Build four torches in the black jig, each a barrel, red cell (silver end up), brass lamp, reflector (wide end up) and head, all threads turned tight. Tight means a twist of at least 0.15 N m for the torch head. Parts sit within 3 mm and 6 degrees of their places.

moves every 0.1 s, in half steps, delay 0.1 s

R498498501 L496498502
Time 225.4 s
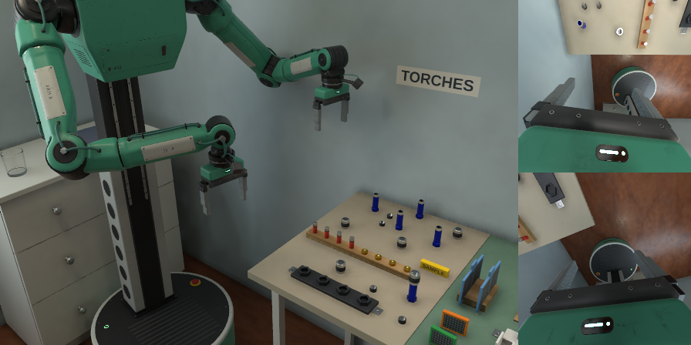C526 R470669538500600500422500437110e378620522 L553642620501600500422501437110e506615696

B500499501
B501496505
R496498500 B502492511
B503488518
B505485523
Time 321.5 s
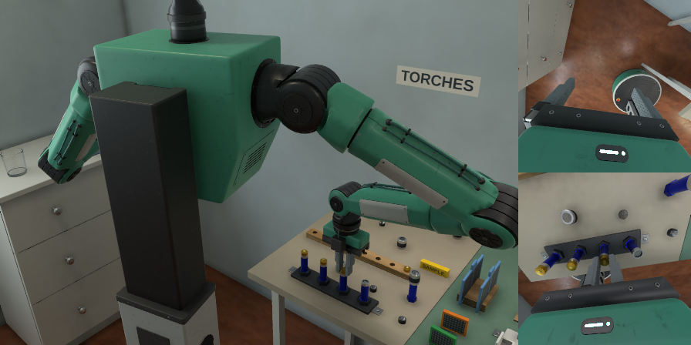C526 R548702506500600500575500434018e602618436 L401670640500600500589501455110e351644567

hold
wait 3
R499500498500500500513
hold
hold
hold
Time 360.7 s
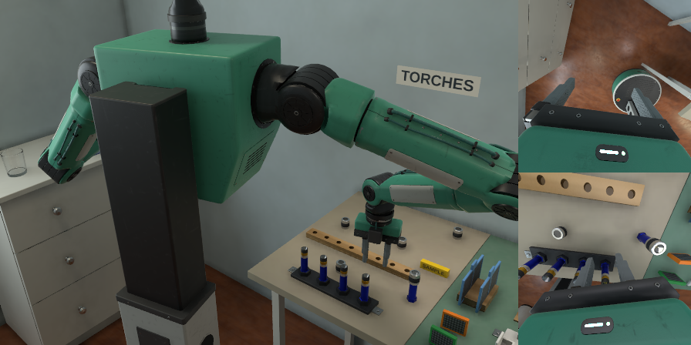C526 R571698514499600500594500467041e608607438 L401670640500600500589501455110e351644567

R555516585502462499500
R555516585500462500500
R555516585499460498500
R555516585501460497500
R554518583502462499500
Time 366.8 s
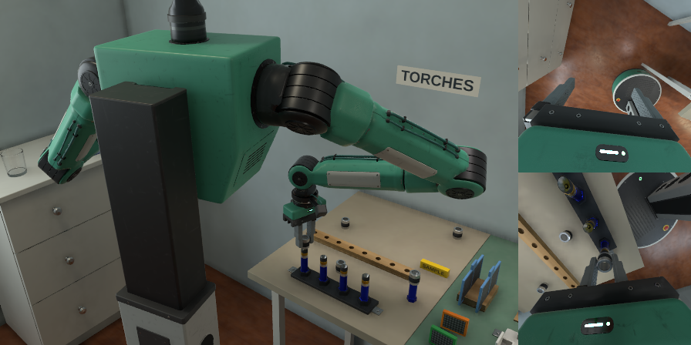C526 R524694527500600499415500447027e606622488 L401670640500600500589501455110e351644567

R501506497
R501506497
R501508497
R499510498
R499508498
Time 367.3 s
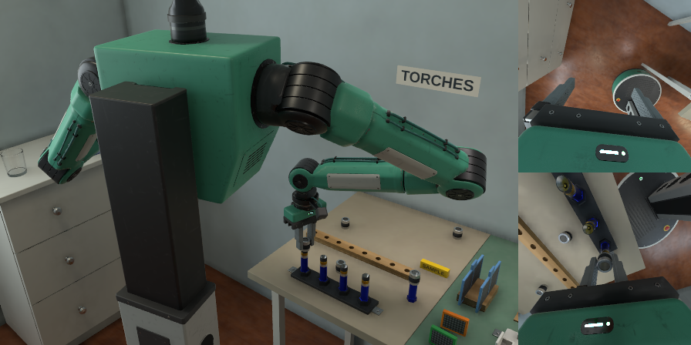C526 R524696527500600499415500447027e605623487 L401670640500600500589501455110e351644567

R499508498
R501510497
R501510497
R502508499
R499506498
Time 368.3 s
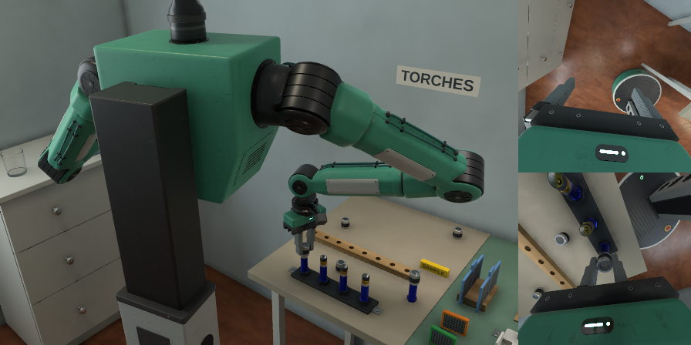C526 R524700527500600499415500447027e605624487 L401670640500600500589501455110e351644567

hold
R499500498
hold
hold
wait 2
R499496498
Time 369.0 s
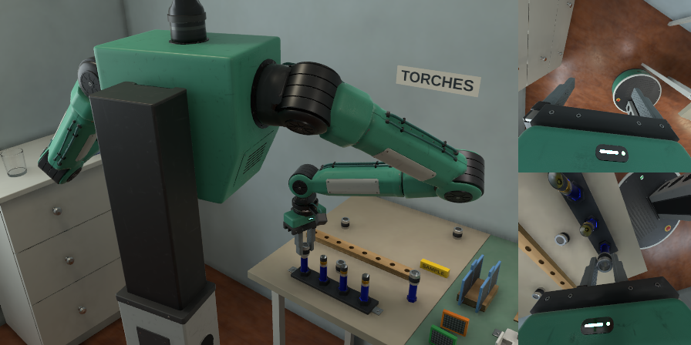C526 R524700527500600499415500447027e605624487 L401670640500600500589501455110e351644567

hold
hold
R499504498
R499508498
R499506498
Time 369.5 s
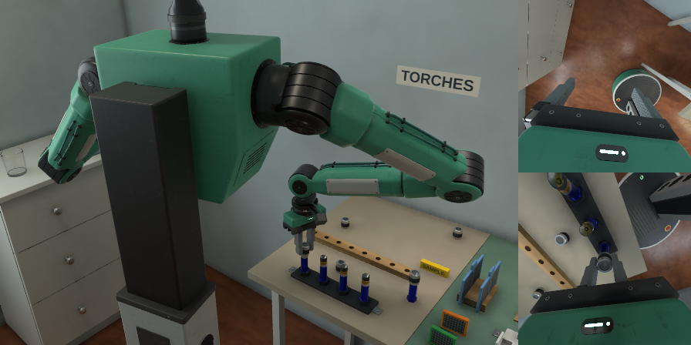C526 R524700527500600499415500447027e604624487 L401670640500600500589501455110e351644567

hold
hold
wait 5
R501500497503546501500
R499500498503594501500
R499500498500616500500
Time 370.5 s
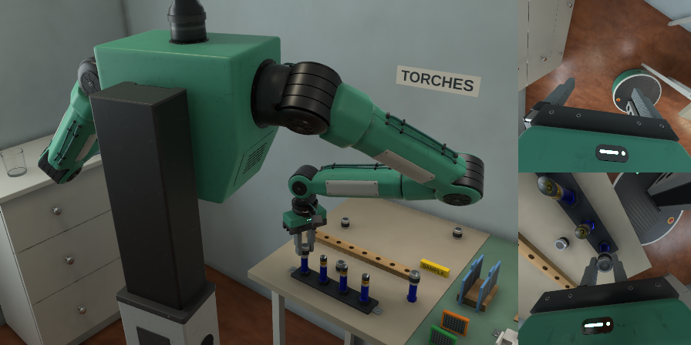C526 R524701527500600500403500477027e603627483 L401670640500600500589500455110e351644567

R499500498500618500500
R499500498500618500500
R501500497502618499500
R501500497500618500500
R501500497500618500500
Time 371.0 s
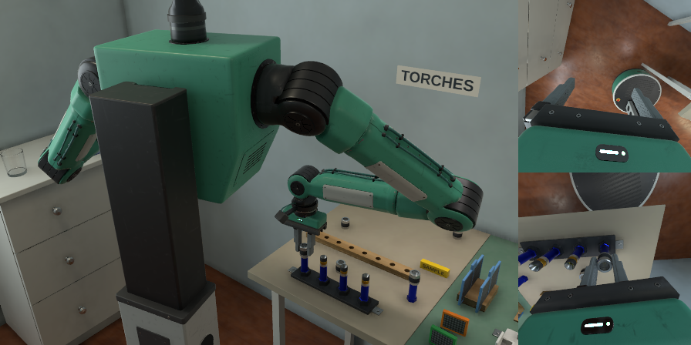C526 R524701527500600500433500574027e598636472 L401670640500600500589500455110e351644567

R499500498500618500500
R499500498500618500500
R499500498500618500500
R499500498500618500500
R499500498500618500500
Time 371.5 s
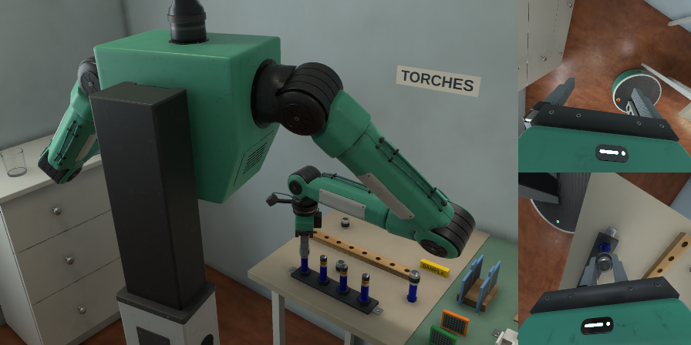C526 R524701527500600500532500595027e589645461 L401670640500600500589500455110e351644567

R501500497500618500500
R501500497500618500500
R499500498500618500500
R499500498500618500500
R499500498501618502500
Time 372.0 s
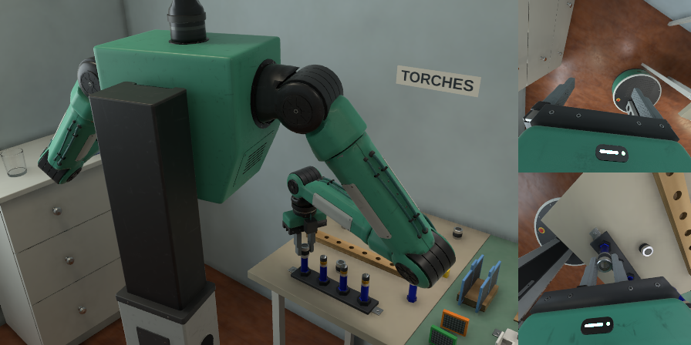C526 R524701528500600500598500517027e574654450 L401670640500600500589500455110e351644567

R499500498501618502500
R499500498500618500500
R499500498500618500500
R499500498501616502500
R499500498501616502500
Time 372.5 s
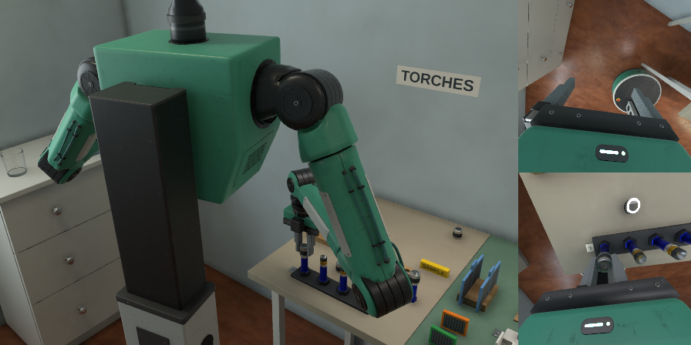C526 R524701527500600500563500422027e549663440 L401670640500600500589500455110e351644567

R499500498500616500500
R497500499500618500500
R497500499500618500500
R500500500501618502500
R500500500501618502500e361494519
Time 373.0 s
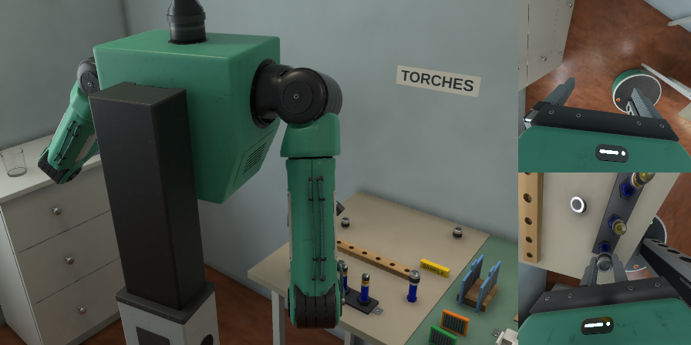C526 R524701527500600500472500404027e521666437 L401670640500600500589500455110e351644567

R500500500500618500500
R500500500500610500500e374482535
R499500498500570500500
R500500500500526500500
R500500500
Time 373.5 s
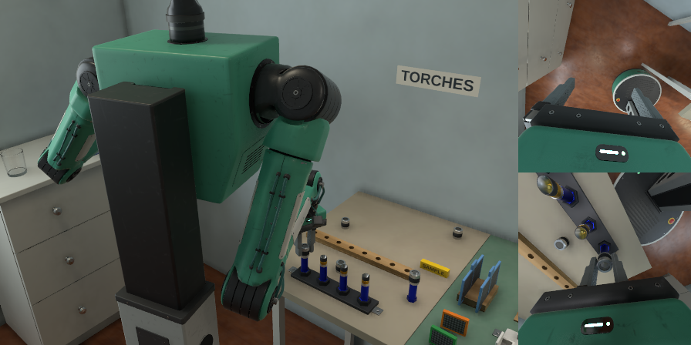C526 R524701527500600500409500458027e489663443 L400670640500600500589500455110e351644567

hold
R500500500500490500510
R500500500500448500508
R499498503502402499500e616520471
R503498501502378499500
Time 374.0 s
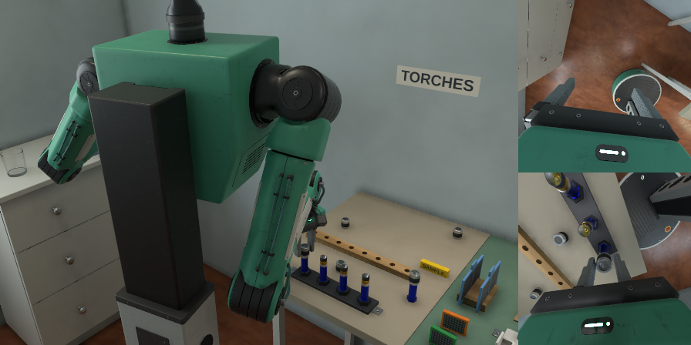C526 R523701527500600500422500438035e492664442 L400670640500600500589500455110e351644567

R502498499500374500500e652512480
R500498500501374502500
R500498500501376502500
R500498500500374500500e644486512
R499498498500374500500
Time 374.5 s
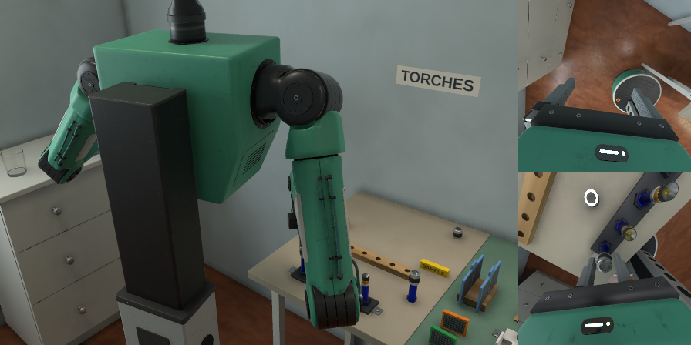C526 R524701527501600500533500406035e537665438 L401670640500600500589500455110e351644567

R499498498501376502500
R499498498501376502500
R500498500501374502500
R500500500500376500500
R499500498500376500500
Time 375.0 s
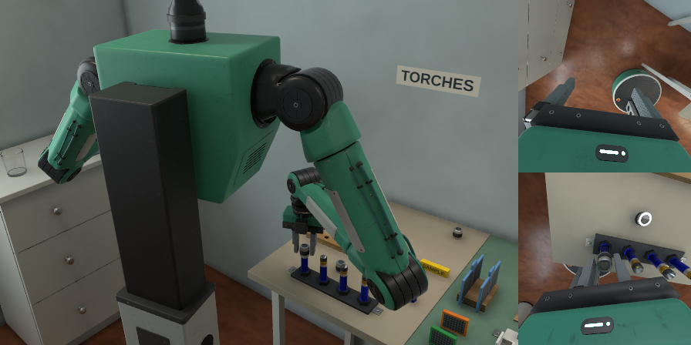C526 R524701527501600500599500489035e567657446 L401670640500600500589501455110e351644567

R499498498500376500500
R501498497500376500500
R499498498500376500500
R499498498498376501500
R499498498498376501500
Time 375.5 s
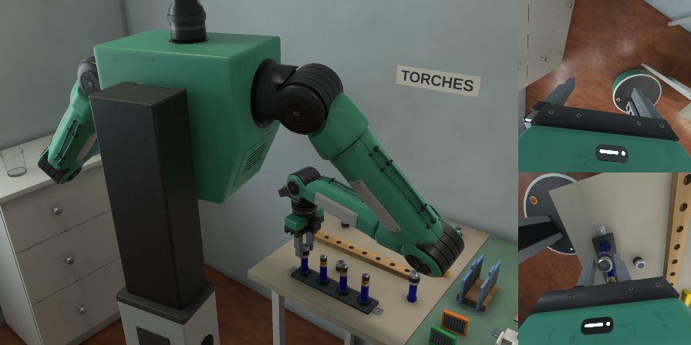C526 R524701527501600500562499578035e583649456 L401670640500600500589501455110e351644567

R501500497500376500500
R501500497501376502500
R501498497500376500500
R499498498500376500500
R499498498500376500500
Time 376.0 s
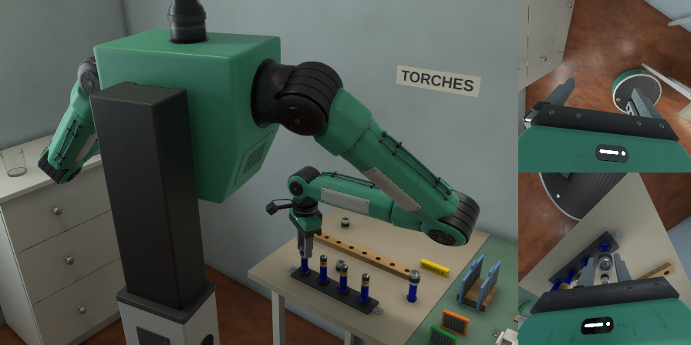C526 R524701527500600500446500584035e596637471 L401670640500600500589501455110e351644567

R501498497500394500486
R499498498500476500500
R499500498501566502500
R499500498501614502500
R499500498500626500500
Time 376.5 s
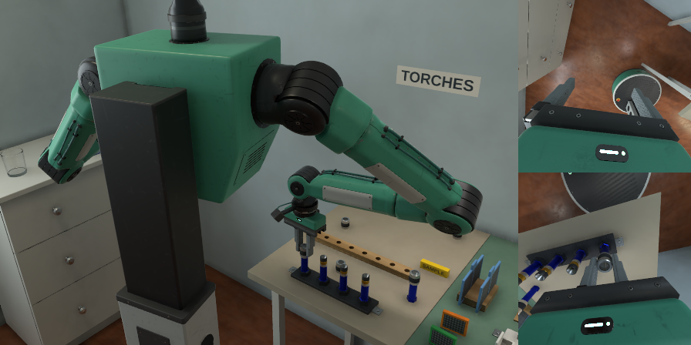C526 R524701527500600500447500585027e597637470 L401670640500600500589501455110e351644566

R499500498500626500500
R499500498501624502500
R499500498501624502500
R499500498500624500500
R499500498500624500500
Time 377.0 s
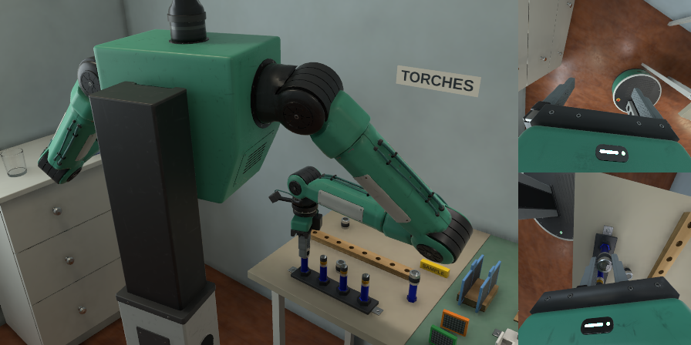C526 R524701527500600500554500584027e586646459 L401670640500600500589501455110e351644566

R499500498500624500500
R499500498501624502500
R499500498501624502500
R499500498500624500500
R499500498500624500500
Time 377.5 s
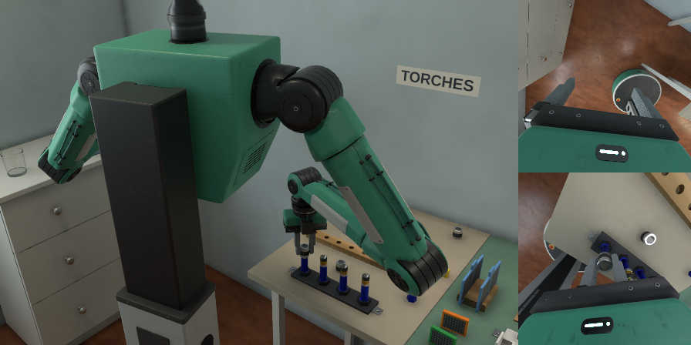C526 R524701527500600500599500488027e568656447 L401670640500600500589501455110e351644567

R499500498500624500500
R499500498500624500500
R499500498501624502500
R499500498501624502500
R499500498500624500500
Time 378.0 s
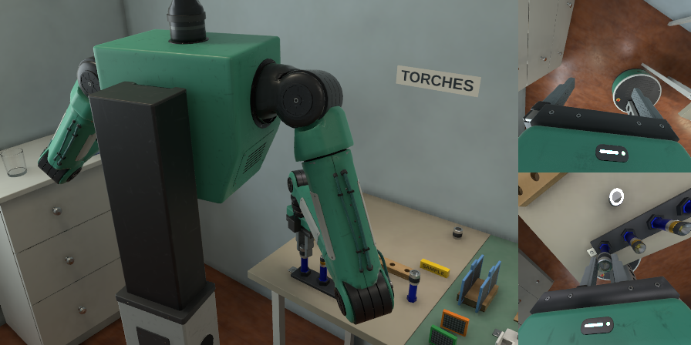C526 R524701527500600500542500409027e546663439 L401670640500600500589500455110e351644567

R499500498500624500500
R499500498500624500500e357506506
R499500498500624500500
R500500500501622502500e356490530
R499500498501614502500
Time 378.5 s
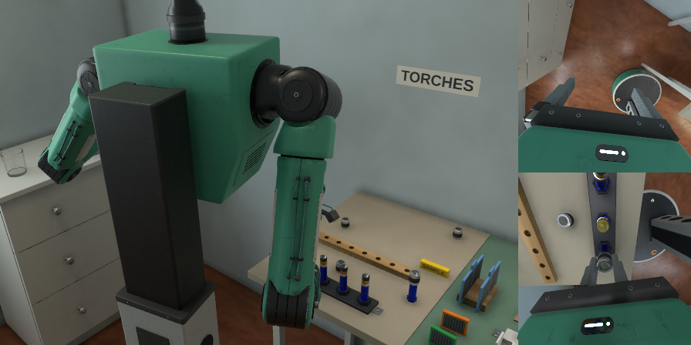C526 R524701527500600500428500430027e501665439 L401670640500600500589500455110e351644567

R499500498500574500500
hold
R500500500
hold
R500500500500490500510e517506499
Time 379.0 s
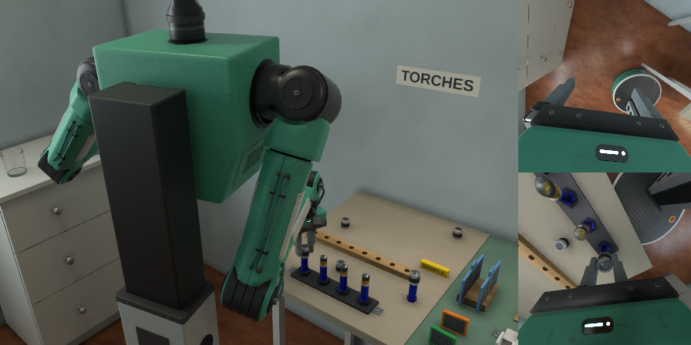C526 R524701527500600500409500458027e489663442 L401670640500600500589501455110e351644567

R500500500500450500508e565514484
R500500500500402500500
R501498502500378500500e644518477
R501498502500374500500
R500498500501374502500e652502495
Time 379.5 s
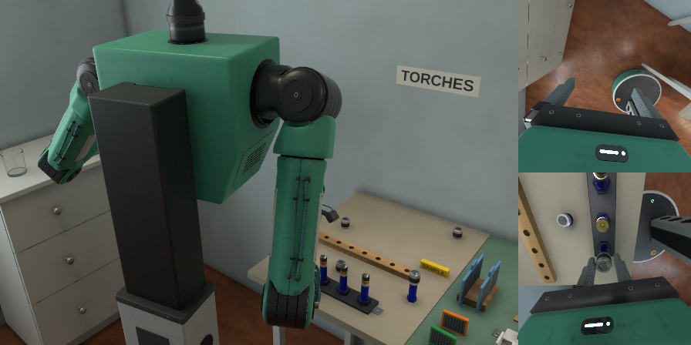C526 R524701527501600500456500410035e508666438 L401670640500600500589501455110e351644567

R500498500501374502500
R500498500500374500500
R500498500500374500500
R499498498501374502500
R499498498501374502500e626466536
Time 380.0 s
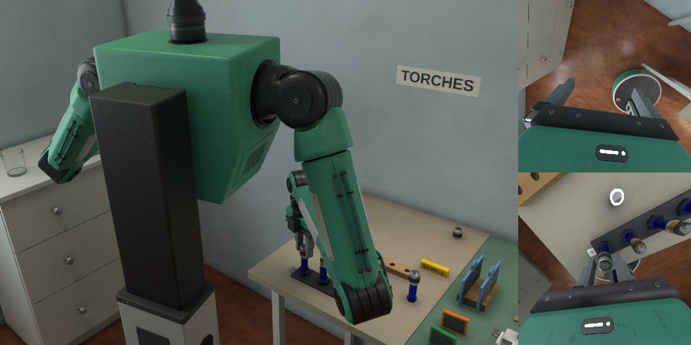C526 R524701527501600500570500429035e551662440 L401670640500600500589500455110e351644567

R499498498501374502500
R502498499500374500500
R499498498500376500500
R499500498500378500500
R499500498498376501500
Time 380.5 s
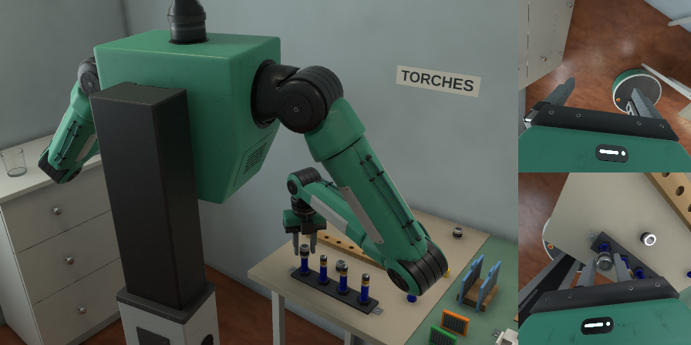C526 R524701527501600500594499533035e577652452 L401670640500600500589501455110e351644567

R501498497498376501500
R501498497500376500500
R501498497501376502500
R499498498500378500500
R499498498500376500500
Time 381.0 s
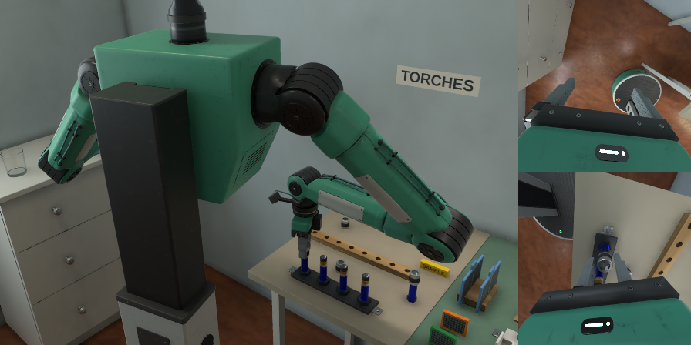C526 R524701527500600500511500599035e591642464 L401670640500600500589501455110e351644567

R499500498500376500500
R501500497500376500500
R499498498500376500500
R501498497500394500486
R501498497500476500500
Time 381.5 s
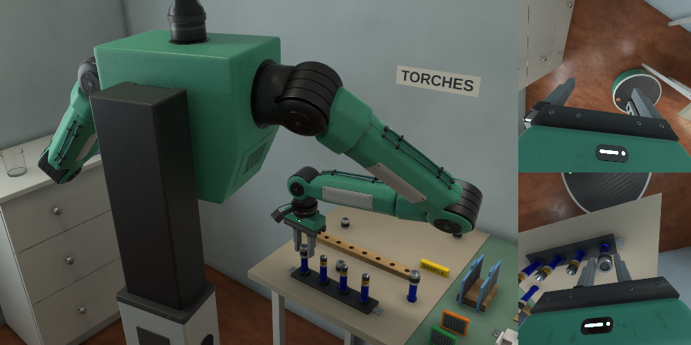C526 R524701527501600500417500556027e599633476 L401670640500600500589501455110e351644567

R499500498501566502500
R499500498501616502500
R499500498500624500500
R499500498500626500500
R499500498500624500500
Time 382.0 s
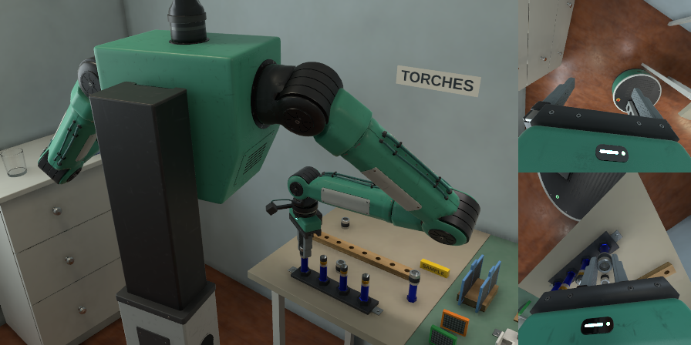C526 R524701527500600500478500598027e595639469 L401670640500600500589501455110e351644567

R499500498501624502500
R499500498501624502500
R499500498501624502500
R499500498500626500500
R499500498500626500500
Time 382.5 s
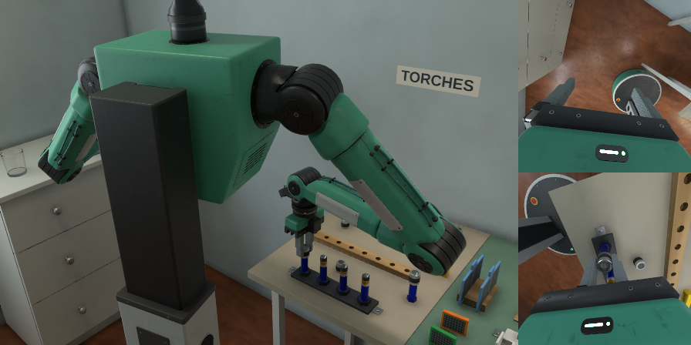C526 R524701527500600500579500562027e584648457 L401670640500600500589501455110e351644567

R499500498501624502500
R499500498501624502500
R499500498501622502500
R499500498500624500500
R499500498500624500500
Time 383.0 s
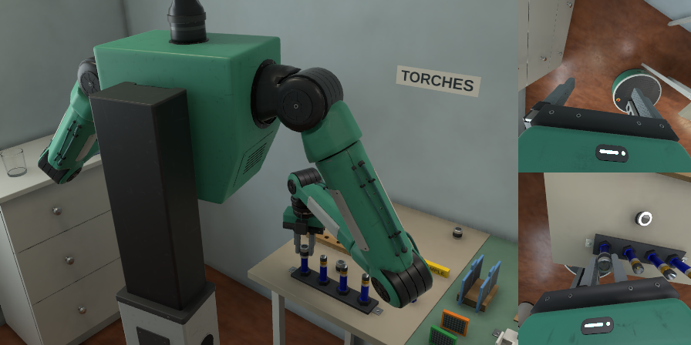C526 R524701527500600500584500446027e559660443 L401670640500600500589501455110e351644567

R499500498500624500500
R499500498501624502500
R499500498501624502500
R499500498501624502500
R499500498500624500500e354506504
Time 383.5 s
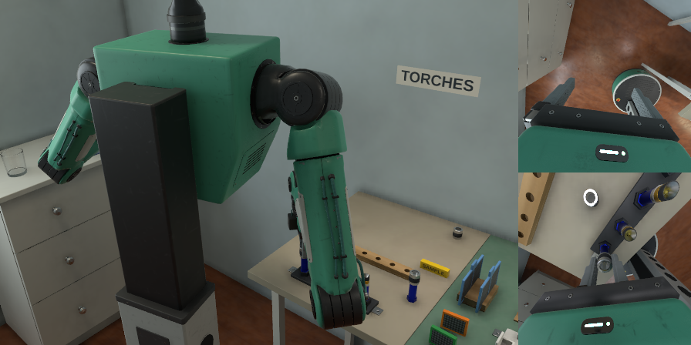C526 R524701527500600500488500401027e525666436 L401670640500600500589500455110e351644567

R500500500500624500500
R500500500500624500500e354490529
R500500500501616502500
R499500498501574502500
hold
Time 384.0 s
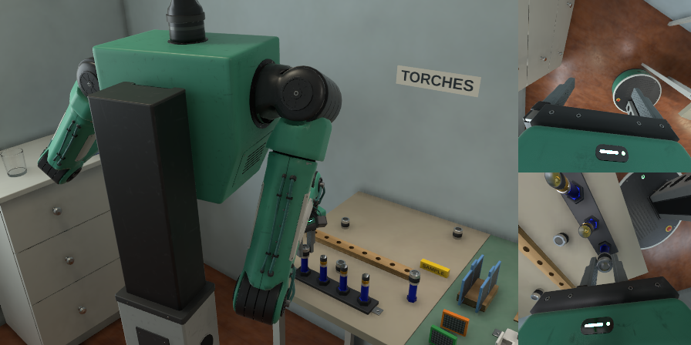C526 R524701527500600500410500456027e491663442 L400670640500600500589500455110e351644567

hold
R500500500
R501500497500500500500
hold
hold
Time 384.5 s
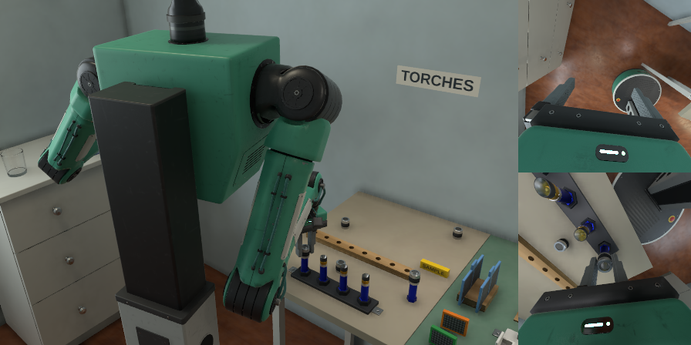C526 R524701527500600500409500458027e490663442 L401670640500600500589500455110e351644567

hold
R500500500500446500510
R499500503500396500508e619522474
R501500502500374500500
R501498502500374500500e652510486
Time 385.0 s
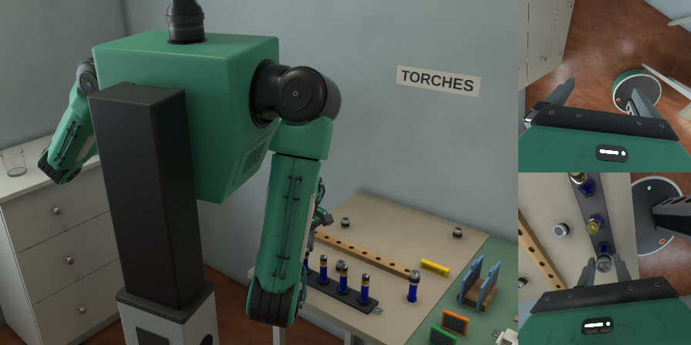C526 R524702527500600500437500422035e501665439 L401670640500600500589500455110e351644567

R499498503500374500500
R498498501500374500500
R499498498501374502500e646486513
R502498499501374502500
R502498499501372502500
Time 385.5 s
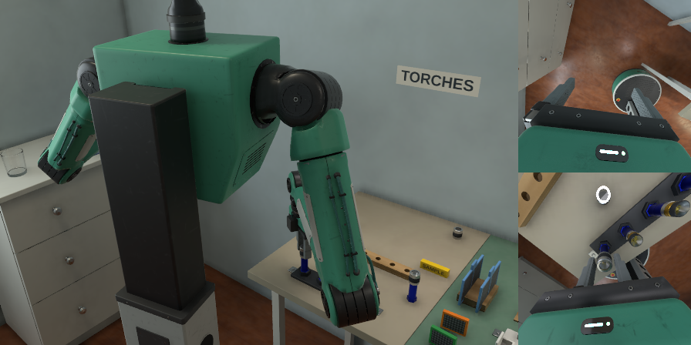C526 R524702527501600500553500415035e546663439 L401670640500600500589500455110e351644567

R499498498500374500500
R499498498500374500500
R499498498500376500500
R499498498501376502500
R499498498499376503500
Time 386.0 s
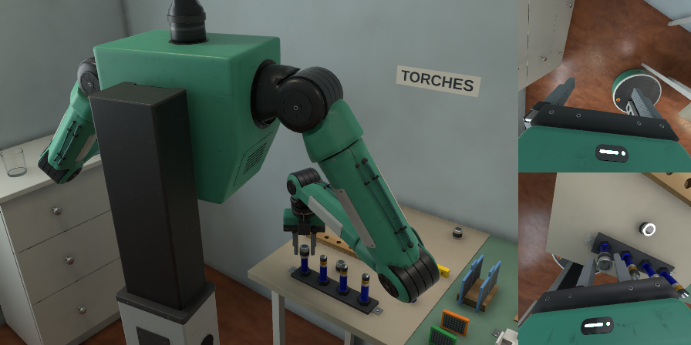C526 R524702527501600500599499511035e573654449 L401670640500600500589501455110e351644567

R501500497500376500500
R501500497500376500500
R499498498500376500500
R499498498500378500500
R501498497500378500500
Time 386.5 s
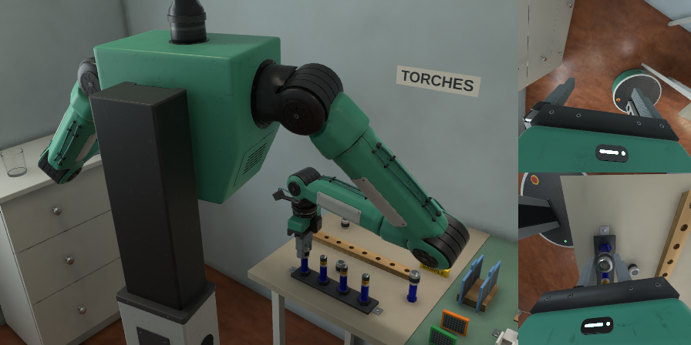C526 R524702527500600500533500594035e589644462 L401670640500600500589501455110e351644567

R501498497500376500500
R502498499500376500500
R499500498500376500500
R499500498500376500500
R499498498500392500486
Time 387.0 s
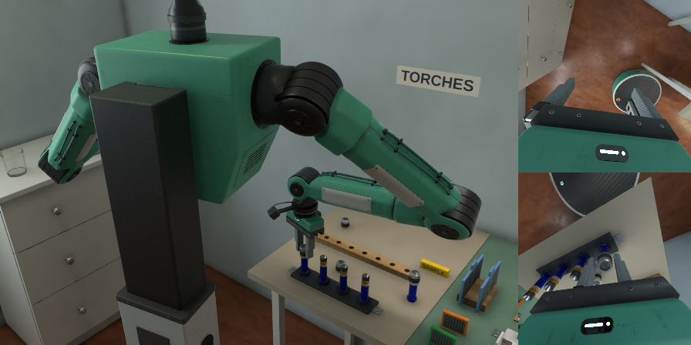C526 R524702527500600500438500578035e597637471 L401670640500600500589501455110e351644567

R501498497500476500500
R499500498501566502500
R499500498501614502500
R499500498500626500500
R499500498500626500500
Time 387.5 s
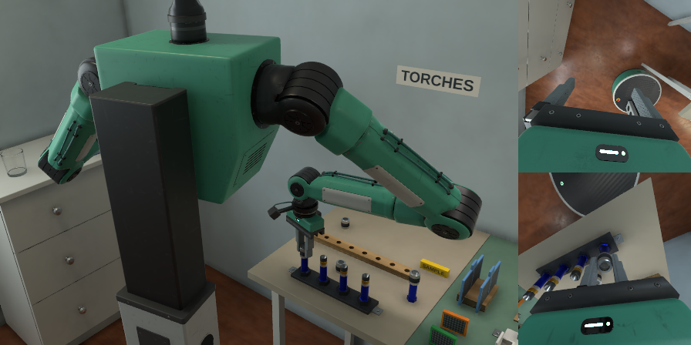C526 R524702527500600500468500595027e595639469 L401670640500600500589501455110e351644567

R499500498501624502500
R499500498501624502500
R499500498501624502500
R499500498501624502500
R499500498500624500500
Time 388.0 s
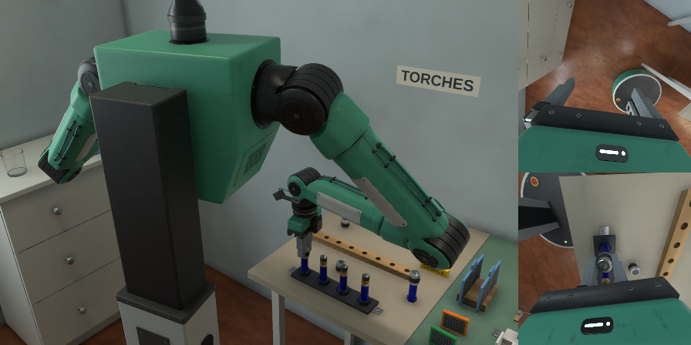C526 R524702527500600500571500570027e584648457 L401670640500600500589501455110e351644567

R499500498498624501500
R499500498501624502500
R499500498501624502500
R499500498501624502500
R499500498500624500500
